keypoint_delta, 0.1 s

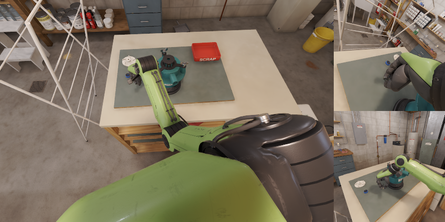R -155 590 473, -2 100 2, -60 -3 80, 8, tips 15 31 124, 24 53 125, 6 55 125, -10 42 56. Base. Head -24 63. Camera 695, 0 89 45, 100 0 0

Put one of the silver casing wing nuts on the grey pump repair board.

R500547500495500507505501494t502516495i498491496m499492496r500499500 B500500500
